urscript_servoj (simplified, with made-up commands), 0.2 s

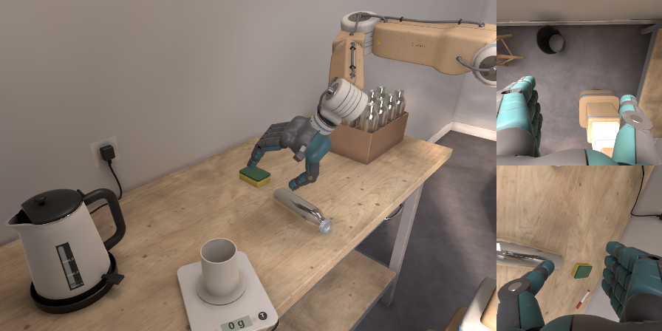R joints -17 94 126 49 -87 105, 348 -613 1060, 14 -58 -80, 35 -73 59, 99, tips 0 -64 181, 43 61 184, 14 61 184, -14 61 184, -43 61 184. L joints 50 13 58 15 -106 98, 653 242 950, 0 0 -100, 0 -100 0, 156, tips 0 97 180, 43 -93 183, 14 -93 183, -14 -93 183, -43 -93 183. Torso joints 605. Camera 967 -87 1513, -61 -63 -48, -71 70 -2
right: servoj([-0.2951, 1.6449, 2.1957, 0.8604, -1.5262, 1.8276])
right: rq_move(94)
right: set_thumb([0.000, -0.064, 0.181])
right: set_index([0.043, 0.061, 0.184])
right: set_middle([0.014, 0.061, 0.184])
right: set_ring([-0.014, 0.061, 0.184])
right: set_little([-0.043, 0.061, 0.184])
left: servoj([0.8769, 0.2355, 1.0133, 0.2694, -1.8576, 1.7032])
left: rq_move(0)
left: set_thumb([0.000, 0.097, 0.180])
left: set_index([0.043, -0.093, 0.183])
left: set_middle([0.014, -0.093, 0.183])
left: set_ring([-0.014, -0.093, 0.183])
left: set_little([-0.043, -0.093, 0.183])
set_torso([0.605])

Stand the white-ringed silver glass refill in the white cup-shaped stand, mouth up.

right: servoj([-0.2859, 1.6588, 2.1782, 0.9470, -1.5007, 1.6640])
right: rq_move(92)
